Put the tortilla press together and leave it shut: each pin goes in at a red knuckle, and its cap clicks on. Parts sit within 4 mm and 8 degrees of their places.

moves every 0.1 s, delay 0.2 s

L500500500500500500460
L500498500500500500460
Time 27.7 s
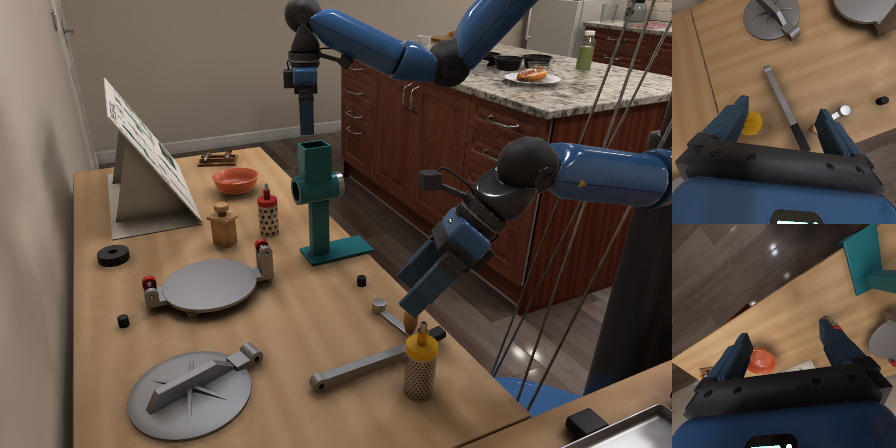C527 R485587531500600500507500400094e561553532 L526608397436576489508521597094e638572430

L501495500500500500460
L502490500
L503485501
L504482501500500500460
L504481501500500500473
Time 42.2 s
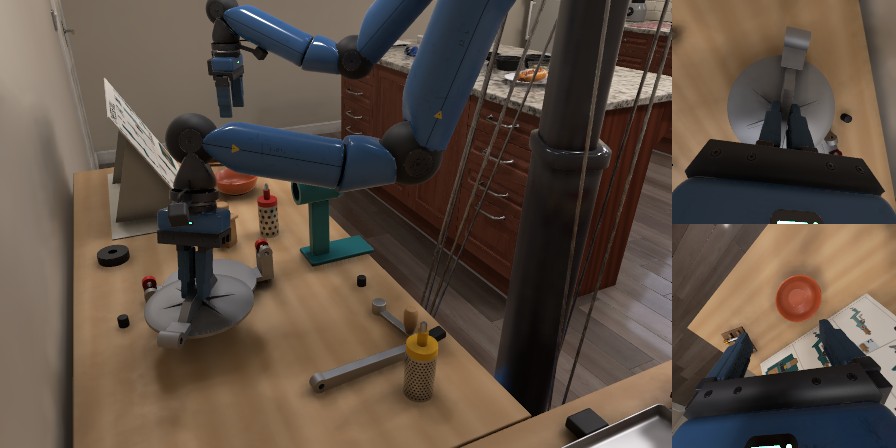C527 R437587567500600500489500401094e513553555 L448617411495597475402500519014e531569435

L499494509499518501500
L500494509499518500500
L500494510500518500500
L499494510500518500500
L499494509500518500500
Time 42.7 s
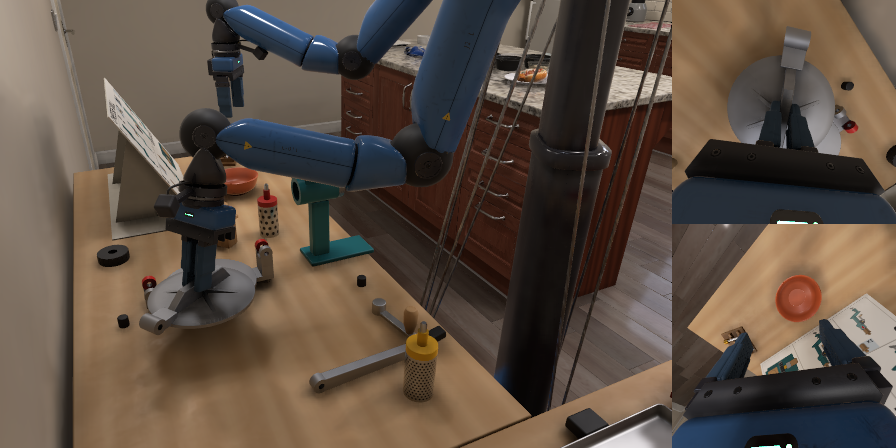C527 R438587567500600500489500401094e513553555 L448616416486597478415500552014e535571436

L500494510500518501500
L500494510500518501500
L500494510500518500500
L500493509499517500500
L500494508499516501500
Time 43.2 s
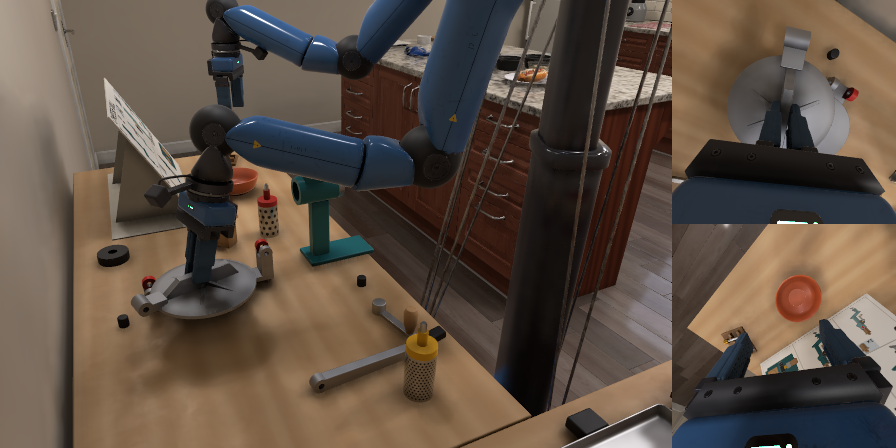C527 R437587567500600500489500401094e513553555 L447615421479597484438500579014e538571437

L501495506500512501500
L501496504500507500500
L501496503500503500500
hold
hold
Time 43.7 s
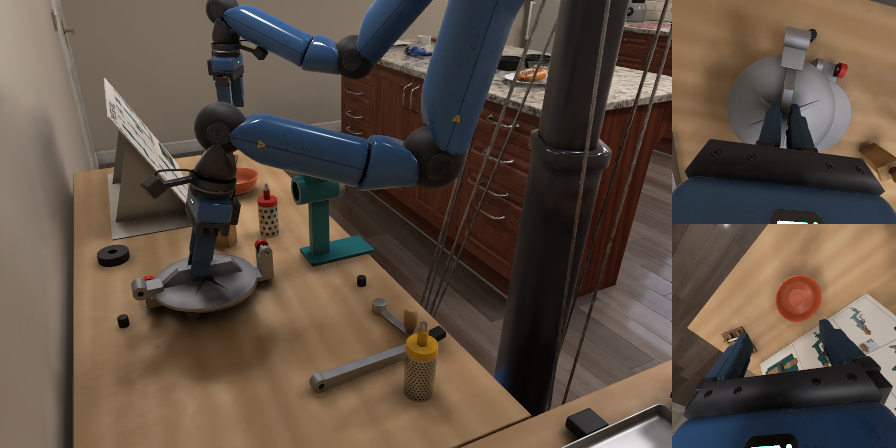C527 R437587567500600500489500401094e513553555 L446615424476597490460500592014e539572437

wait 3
L501495500500501501500
hold
L502495500500500500500
hold
L501496501
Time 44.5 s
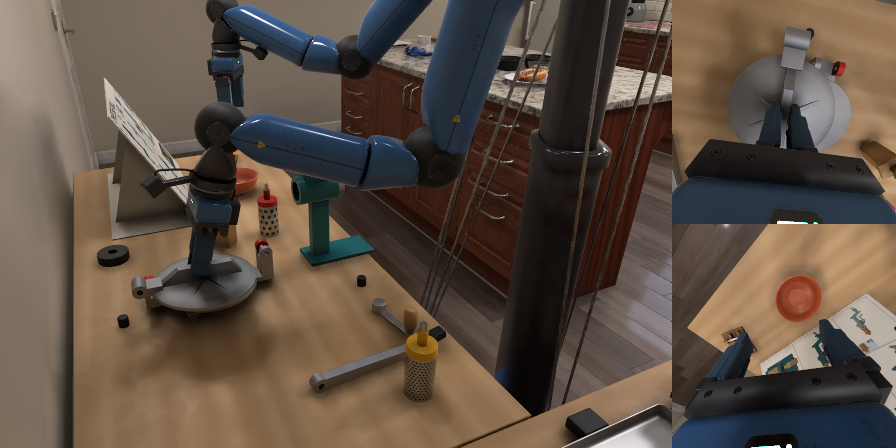C527 R437587567500600500489500401094e513553555 L446615425476597490462500593014e539572437

L501496502
L500497508
L499498515
L497499525
L496500532
L497502531
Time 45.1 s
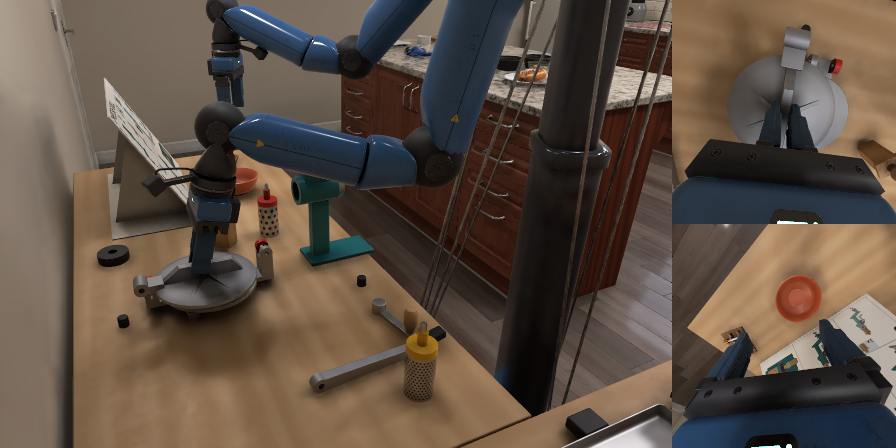C527 R437587567500600500489500401094e513553555 L446615428476597490462500592014e539571438

L497503525
L499503515
L500502506
L501502501
L502500500
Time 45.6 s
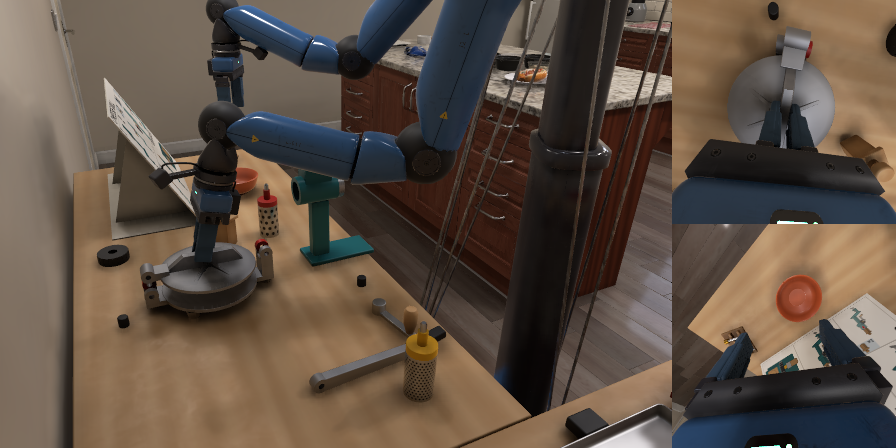C527 R437587567500600500489500401094e513553555 L443619442476597490462500592014e537571440

L502498500
L502497499499500501500
hold
L502496499
L501496499500500500500
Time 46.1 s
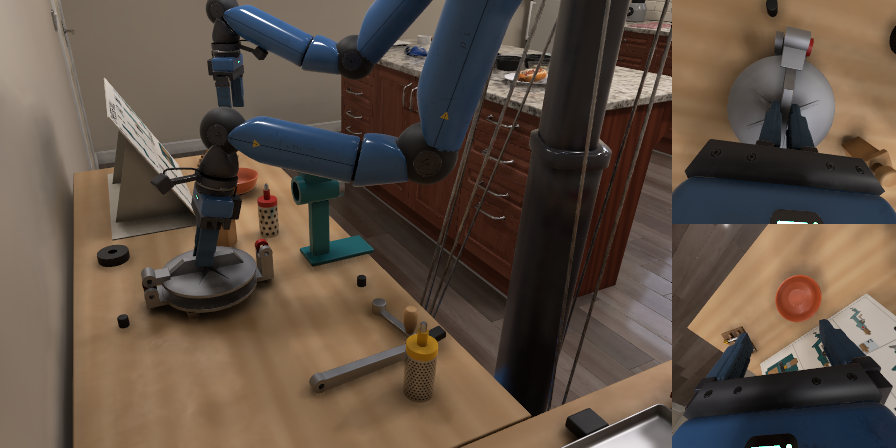C527 R438587567500600500489500401094e513553555 L443621442475596490462500592014e537571440

L502496499
hold
L501497500
L501500501
L501503501
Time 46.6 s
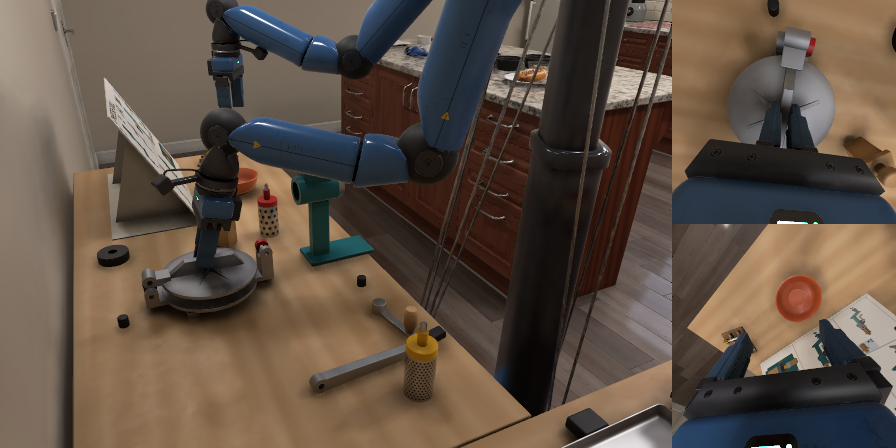C527 R437587567500600500489500401094e513553555 L444621441476597490462500593014e538571440

L501505501
L501506501
L501503501
L502500501
hold
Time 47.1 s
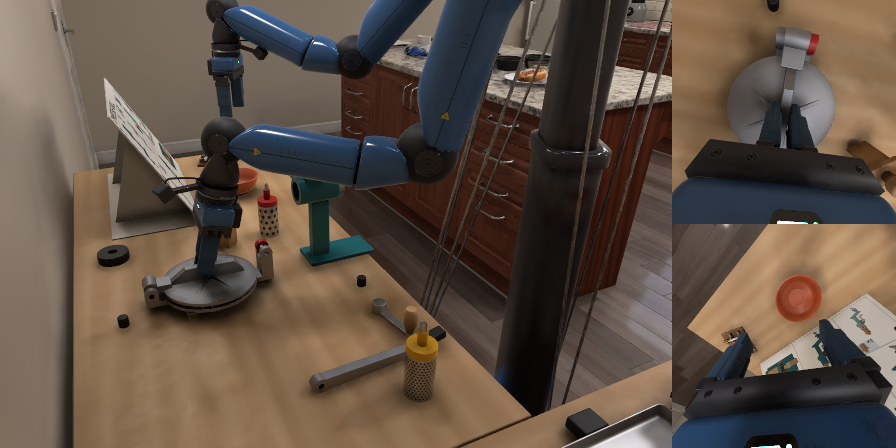C527 R437587567500600500489500401094e513553555 L443625441476597490462500592014e537571440

hold
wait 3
L501496500
L501495500
L500494500
hold
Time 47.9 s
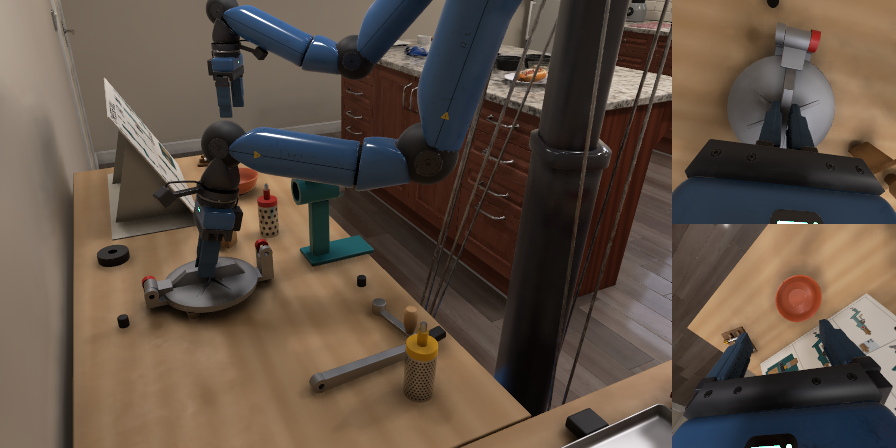C527 R437587567500600500489500401094e513553555 L444626442476597490462500592014e537571440

L500496500
hold
hold
hold
hold
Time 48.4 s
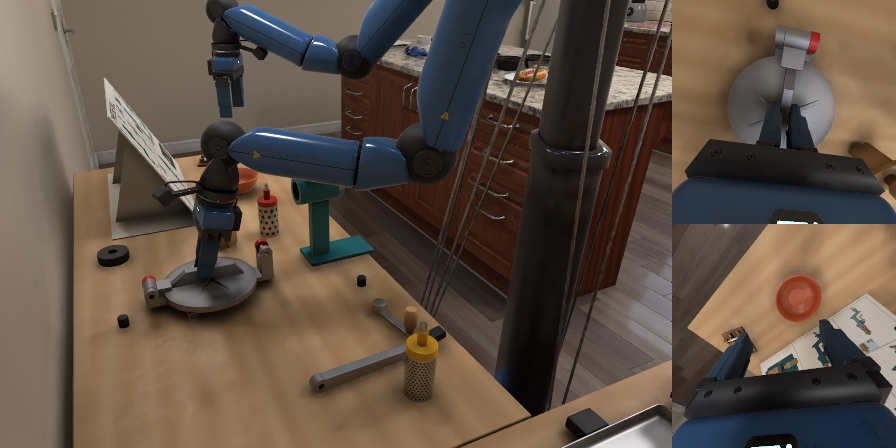C527 R437587567500600500489500401094e513553555 L443626441476597490462500592014e537571440

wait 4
L502495501
hold
hold
hold
L501499500500500500514
hold
hold
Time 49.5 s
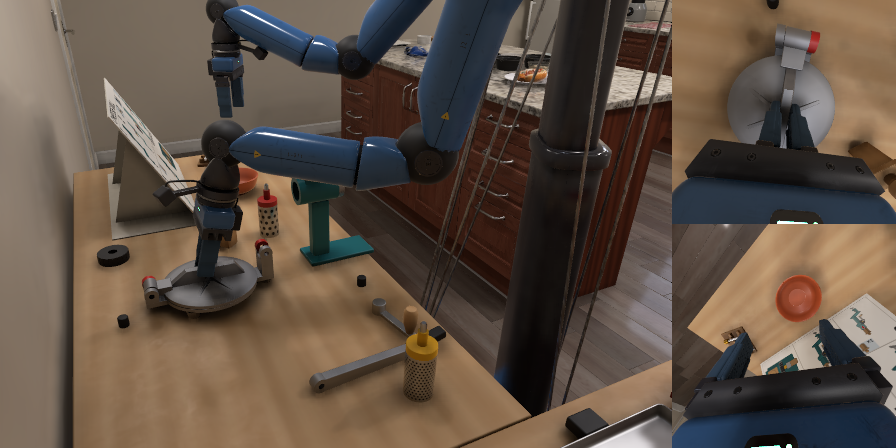C527 R437587567500600500489500401094e513553555 L443626442476597490462500592014e537571440

hold
hold
L502500500
hold
hold
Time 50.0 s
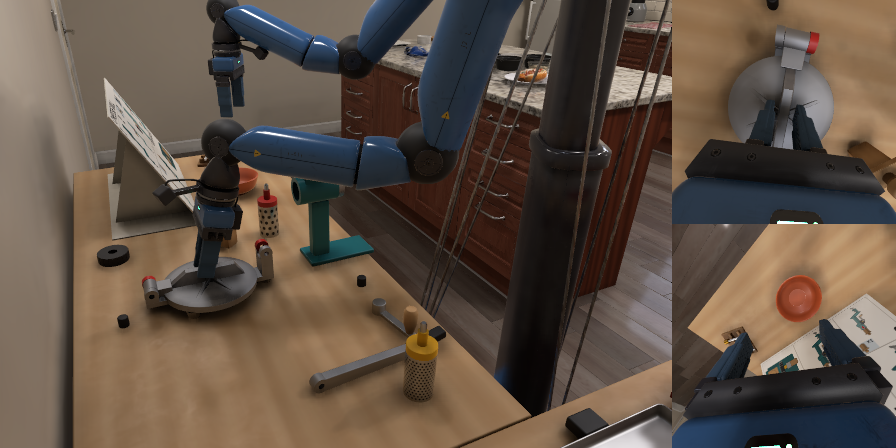C527 R438587567500600500489500401094e513553555 L443625442476596490462500592028e537571440

hold
hold
L500500500
L500501500
hold
hold
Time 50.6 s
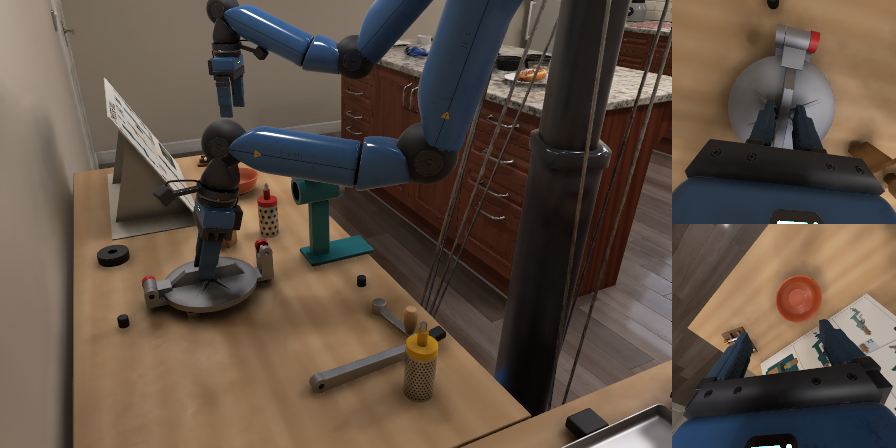C527 R438587567500600500489500401094e513553555 L443626442476597490462500592028e537571440

hold
L501495500500500500506
L501490500
L500484500
L498479498500500501500
L492478493499499503500
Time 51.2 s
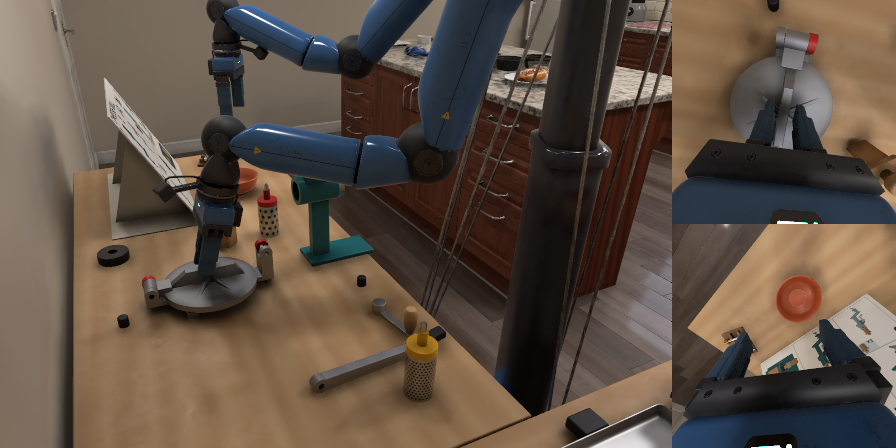C527 R438587567500600500489500401094e513553555 L444623442476597490462500592028e537571440

L484480487497498505500
L474483480496497508500
L467487475496497510500
L463488472495497511500
L463487471495497511500
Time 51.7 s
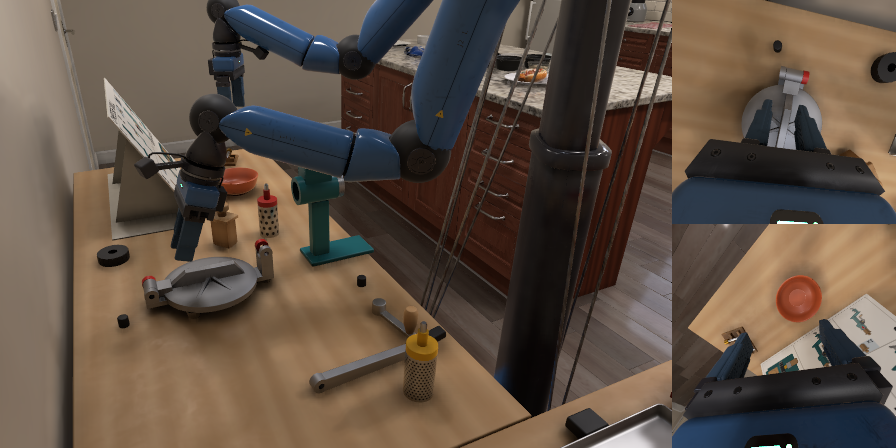C527 R438587567500600500489500401094e513553555 L437613436469594486459500591034e534570440

L465487472495497511500
L469489475495497510500
L477492482496498508500
L486494489498499505500
L494496495
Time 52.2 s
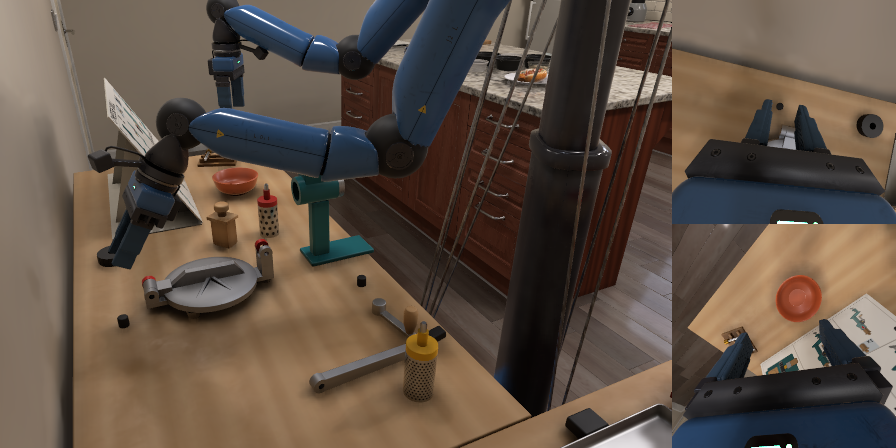C527 R438587567500600500489500401094e513553555 L416607420452584475454500589034e525567437

hold
L500500500
hold
R500500500
R500504500e500505500 L501505500e501505500
R500512500e500513500 L501513500e501513500
R501520500e500520500 L500520500e501519500
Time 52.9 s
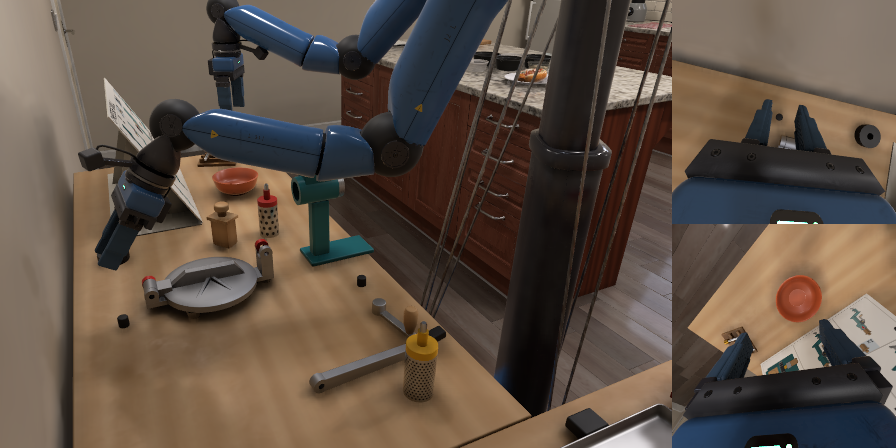C527 R438587567500600500489500401094e513553555 L414606418449582473453500588034e523567437

R500525500e501522500 L500524500e501521500
R500525500e501521500 L500525500e501521500
R500522500e501521500 L500522500e501520500
R500518500e500520500 L500518500e500520500
R500513500e498519500 L500513500e500520500
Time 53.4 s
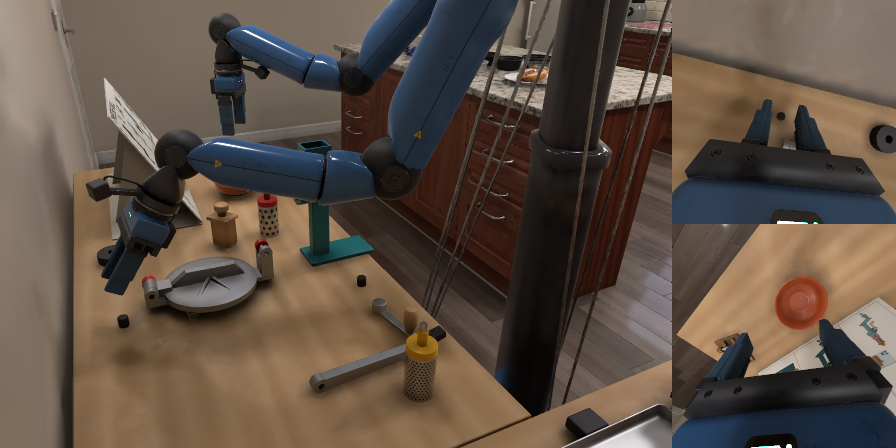C527 R438599567500600500489500401094e513563555 L414618418449582473453500588034e523576437

R500506500e498512500 L500506500e500513500
hold
hold
R501500500
hold
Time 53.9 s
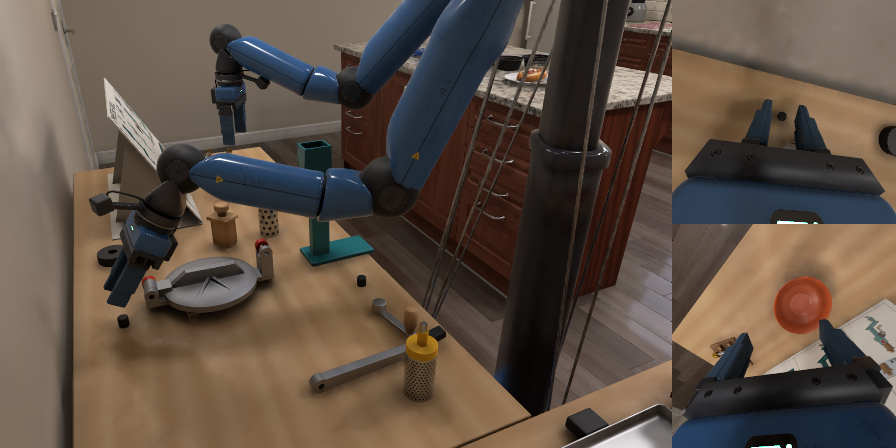C527 R438604567500600500489500401094e513570555 L414623418449582473453500588034e523584437

L501501500
L500504500
L499509500
L498515500
L498520500
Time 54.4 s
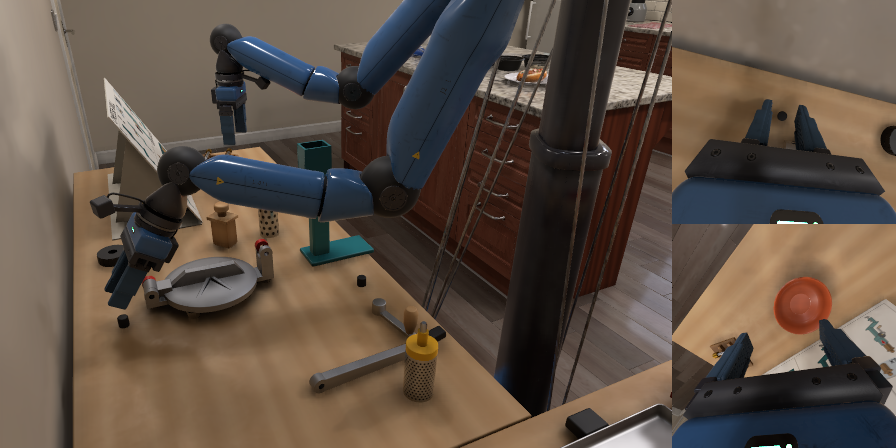C527 R438604567500600500489500401094e513570555 L414623418449582473453500588034e523584437

L498519500
L498516499
L499511499
L500506500
hold
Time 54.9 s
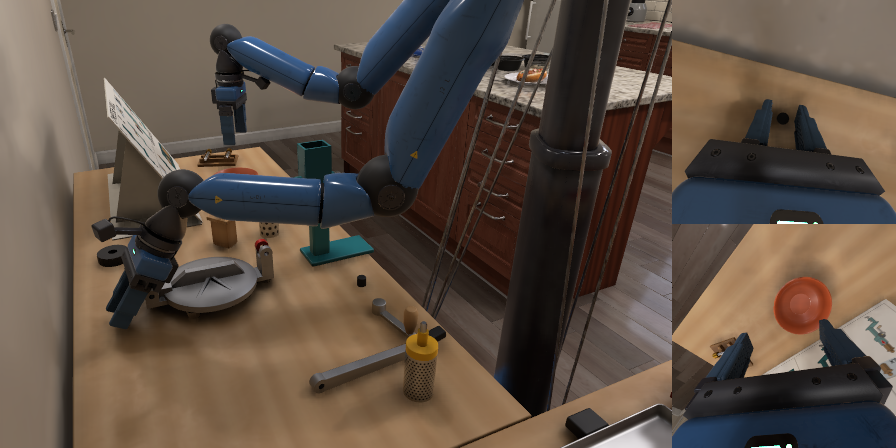C527 R438604567500600500489500401094e513570555 L412633418449582473453500588034e522583437

L500500500
hold
hold
L500499500499500500466
hold
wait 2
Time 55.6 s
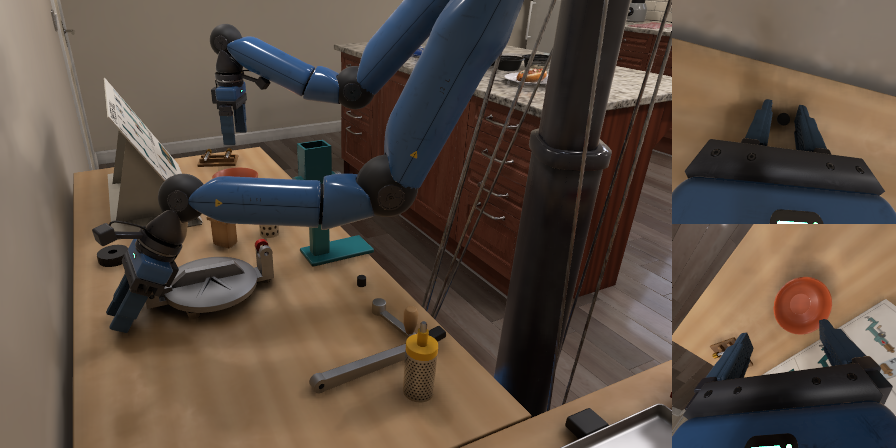C527 R438604567500600500489500401094e513570555 L412634418449582473453500588034e522583437

hold
hold
hold
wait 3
L501494500
L500487501501500500500
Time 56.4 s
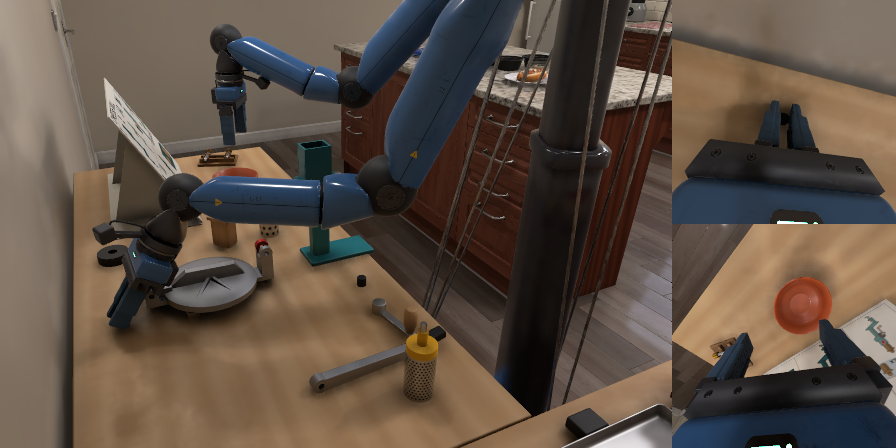C527 R438604567500600500489500401094e513570555 L412634418449582473453501588016e522583437

L500479504503499499500
L499473508506498498500
L497471515510498496500
L496472520514497494500
L496473522516496493500
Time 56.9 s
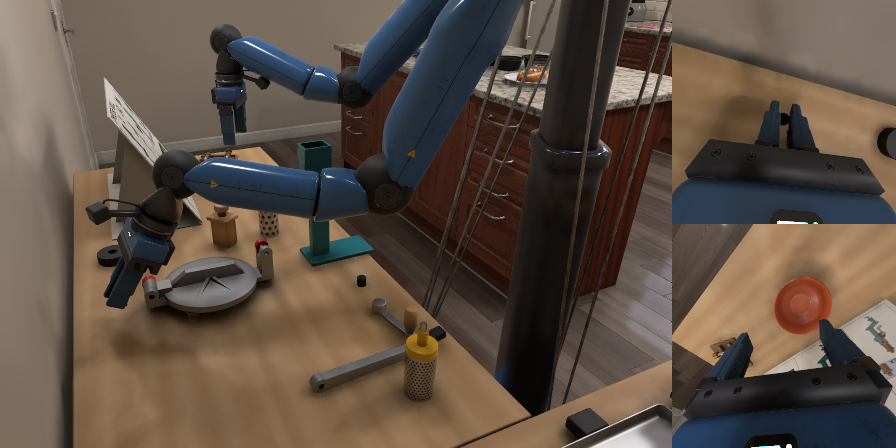C527 R438604567500600500489500401094e513570555 L412624420451584477452495587016e521583437

L496472523517496493500
L496472524517496493500
L496472524518496493500
L496473524518496493500
L496472525517496493500
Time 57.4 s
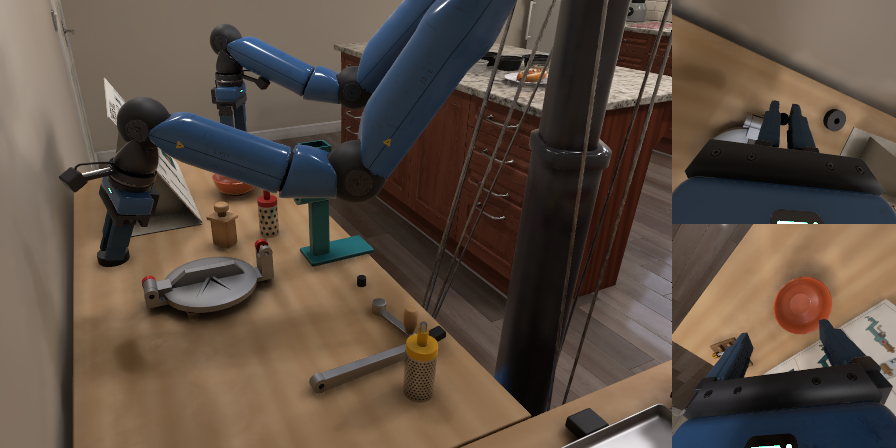C527 R438604567500600500489500401094e513570555 L409609433463593501444476579016e510577436

L496471525517496493500
L496471524517496493500
L495471524517496494500
L495470524517496494500
L496470523517496493500
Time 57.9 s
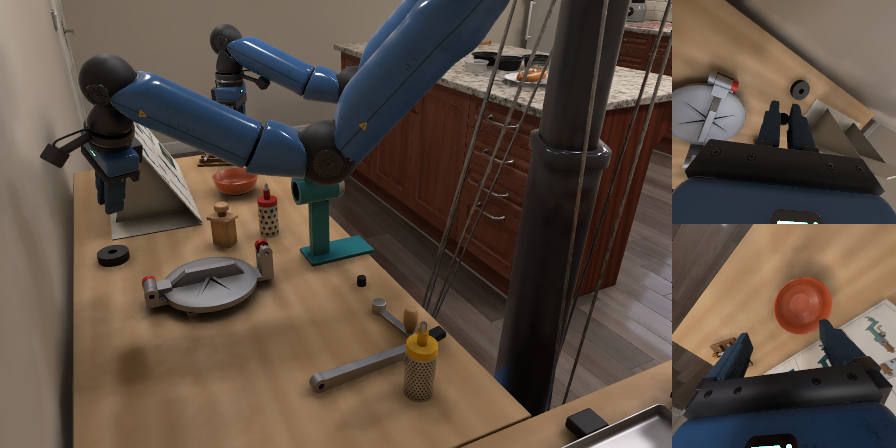C527 R438604567500600500489500401094e513570555 L407594446473592529434460564016e498569434

L496470523517496493500
L495470524517496494500
L495470524517496494500
L495469523517496494500
L495469523517496494500
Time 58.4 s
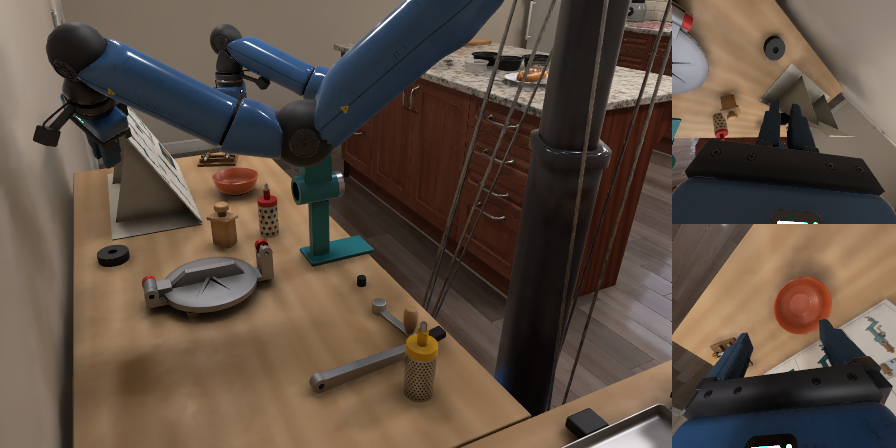C527 R438604567500600500489500401094e513570555 L404577460480581555424451544016e490561433

L495469523517496493500
L495469523517496493500
L496470522516496494500
L496472520515496495500
L497479515511497496500
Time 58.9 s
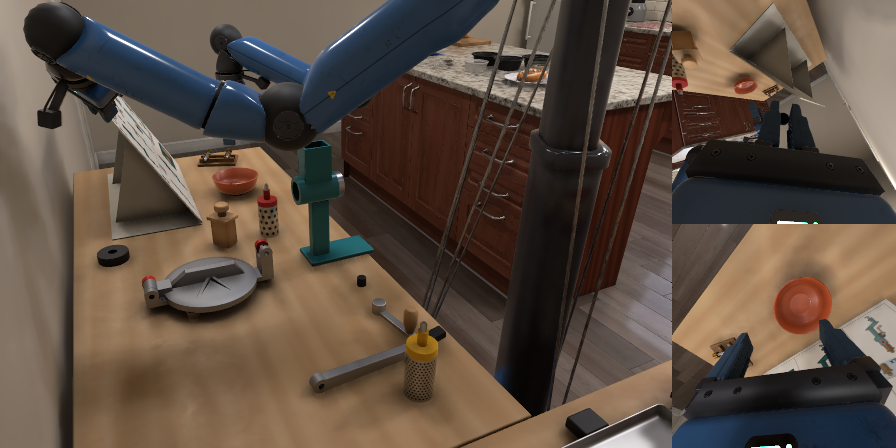C527 R438604567500600500489500401094e513570555 L401560472484562577416451522016e485555433

L498486509507498497500
L499493504504499499500
hold
hold
hold
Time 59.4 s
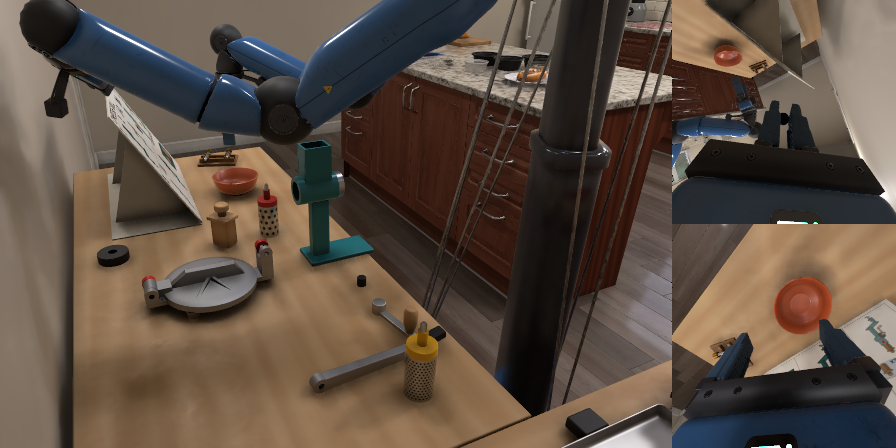C527 R438604567500600500489500401094e513570555 L400552478484550585412453511016e483553433

B501496500
B504488500
B507479500
B510471500
B513464500
B515457500
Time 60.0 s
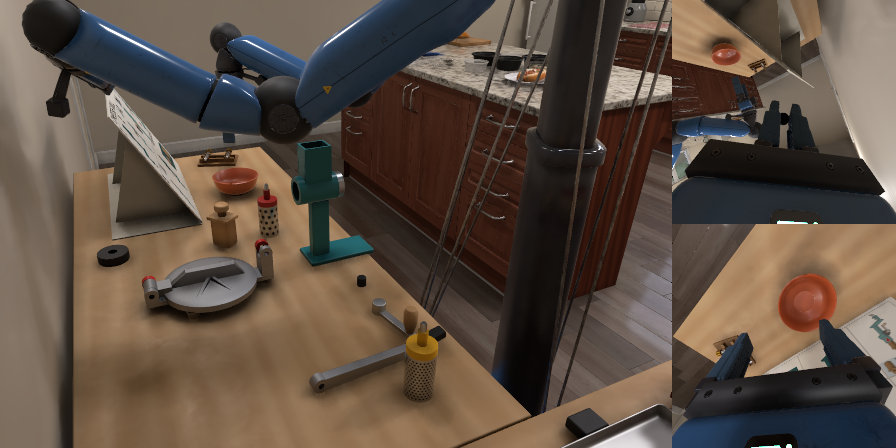C527 R437604570500600501489501401094e512570560 L399552480483550585412453510016e482553438

B517451500
B519446500
B520442500
B521438500
B522436500
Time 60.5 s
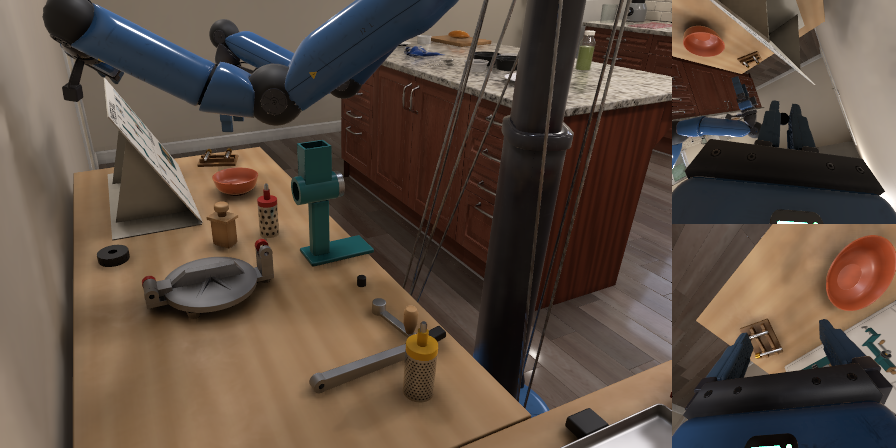C527 R431604597500600500489500401094e506570585 L393552508484550585412453511016e477553464

B522435500
B522435499
B522436500
B522439500
B520442500
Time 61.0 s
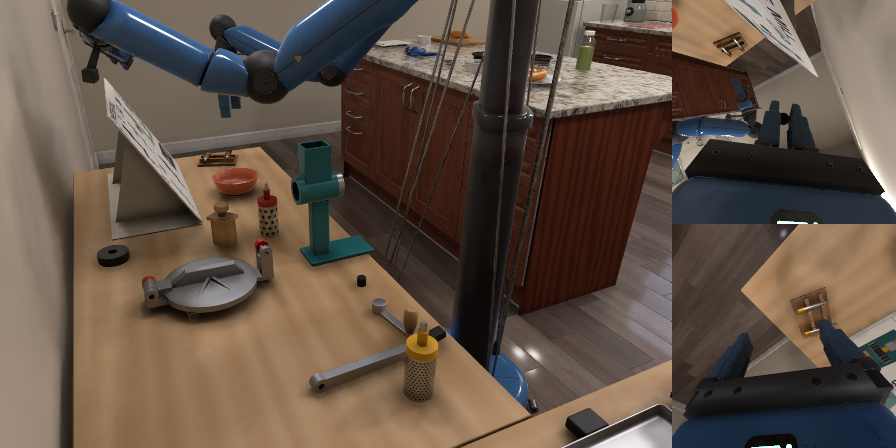C527 R423604634500600500489500401094e498570621 L385552545484550585412453511016e468553500

B518447500
B516452500
B515458500
B512465500
B510473500
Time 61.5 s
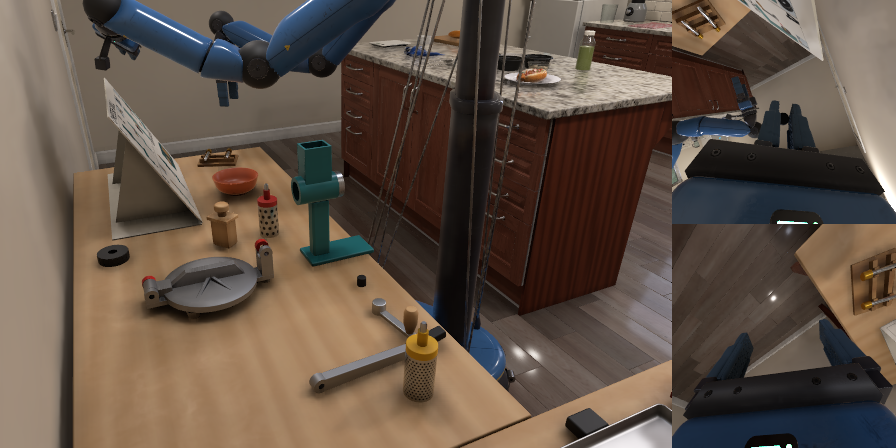C527 R415604666500600500489500401094e491570653 L377552577484550585412453511016e461553532

B507481500
B504489500
hold
hold
hold
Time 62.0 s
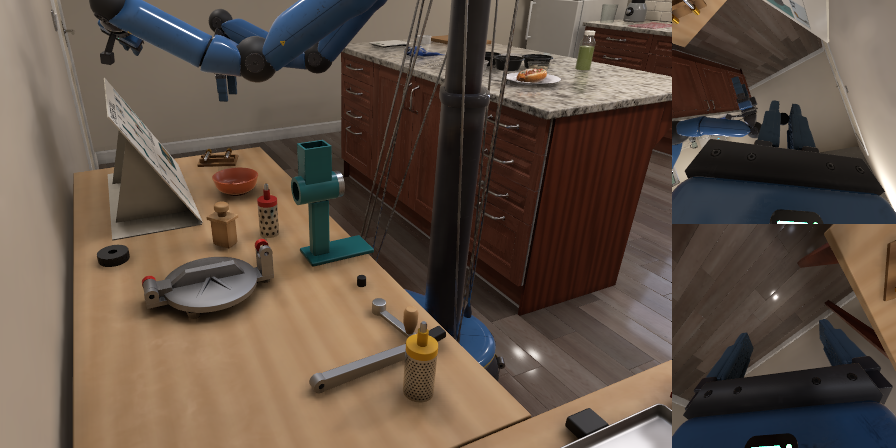C527 R412605680500600500489500401094e487570667 L374552591484551585412453511016e458553546

hold
hold
hold
hold
hold
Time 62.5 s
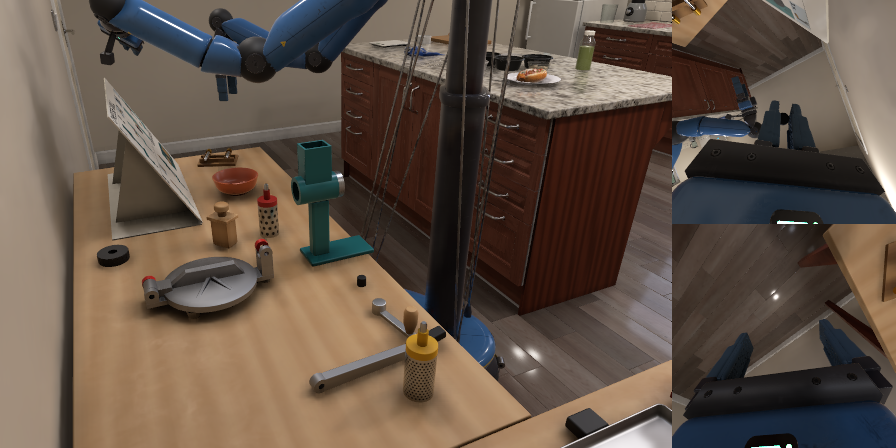C527 R412604679500600500489500401094e487570667 L374552590484550585412453511016e458553545

hold
hold
R500501497499502499460
R500502493498505498460
R499504488497509498460
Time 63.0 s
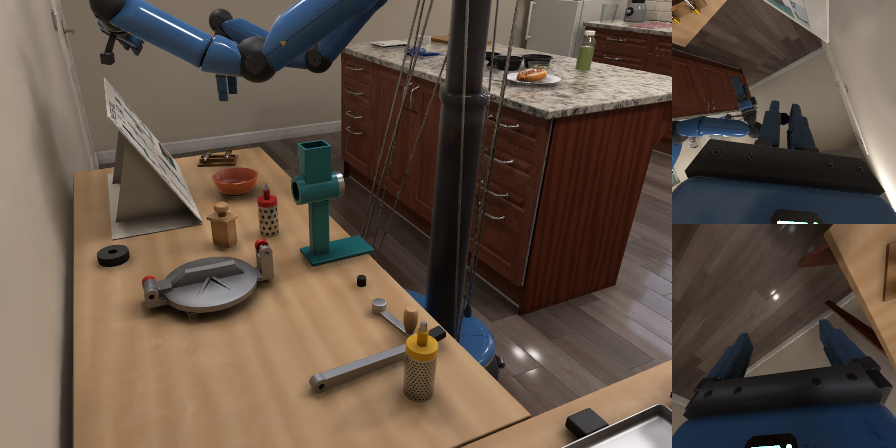C527 R412604680500600500489500401094e487570667 L374552590484550585412453511016e458553546

R498506483496512497500
R498506479495514495500
R499505477495515495460
R500506476494515495465
R499506477494515495500
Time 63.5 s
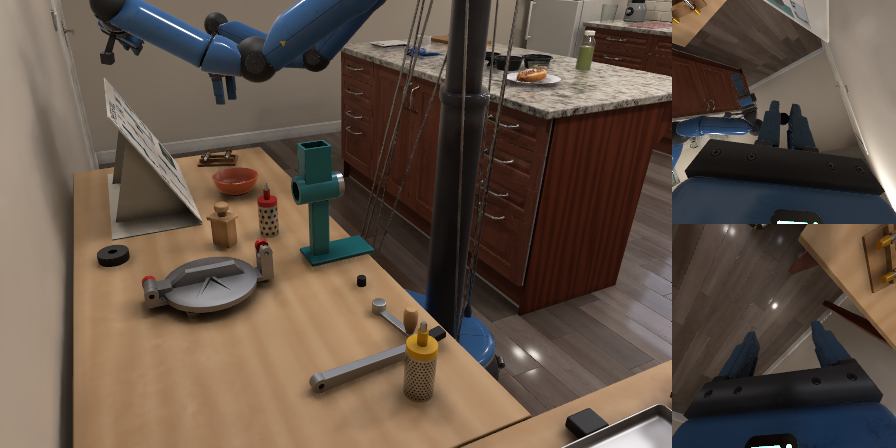C527 R412607673504600494474496404074e485569666 L374552591484550585412453511016e458553546

R498506477494515495500
R499506477494516495500
R499506477494516495500
R498506477494515495500
R498506477495515495500
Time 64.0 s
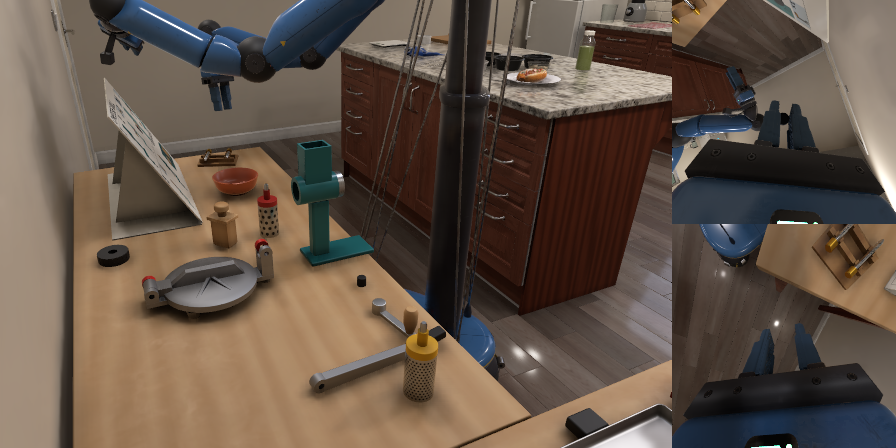C527 R411610659512597480443490418032e483567663 L374552591484550585412453511016e458553546

R498505477495515495500
R497505477494515495500
R497506477494516495500
R498506477494516495500
R498506477494515495500
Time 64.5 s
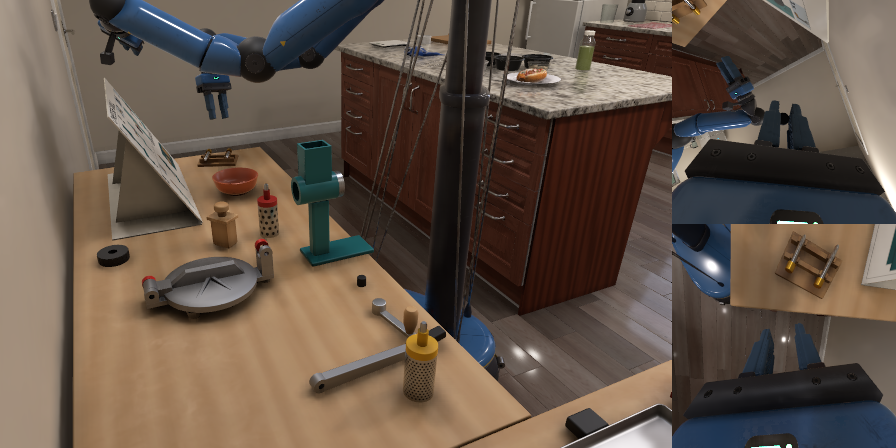C527 R410614646514593467421490439032e481566661 L374552590484550585412453511016e458553546

R497505478494515496500
R497505478494516496500
R497506477494516495500
R497506477495515495500
R498506479495514495500
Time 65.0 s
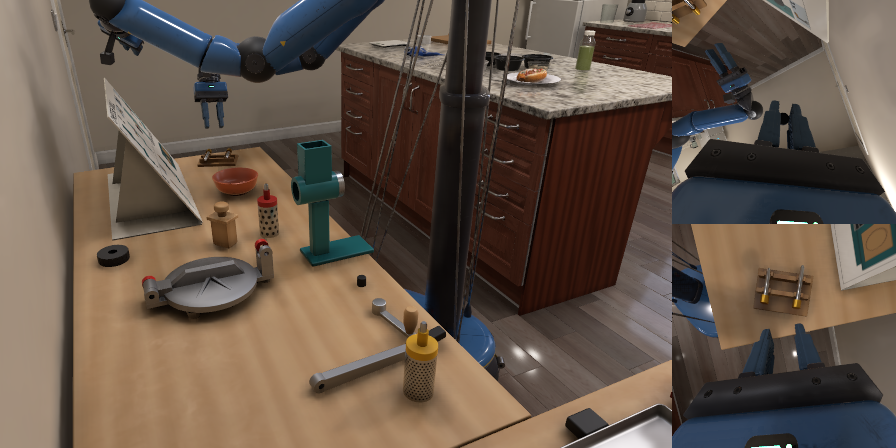C527 R409617635511588454407492463032e482567659 L374552590484550585412453511016e458553546

R498505481495513496500
R498503486496510497500
R498502491498506498500
R499501496499503500500
hold
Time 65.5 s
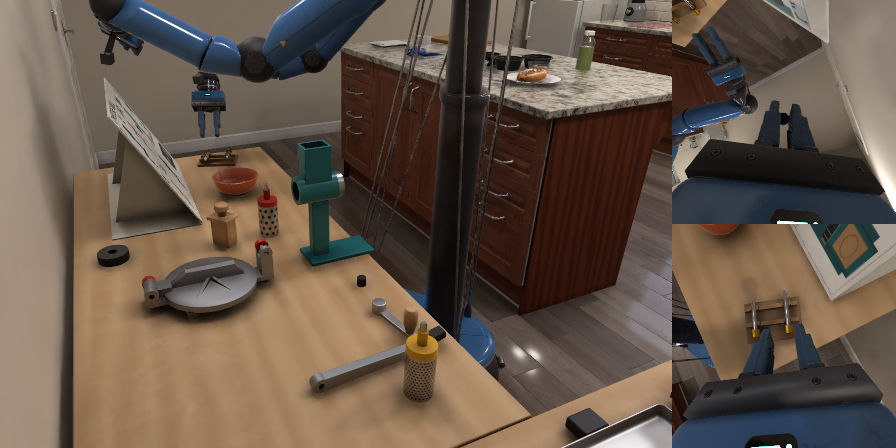C527 R407620623505583444400500491032e484568657 L374552590484550585412453511016e458553546

hold
R501499500
hold
hold
R500500500
hold
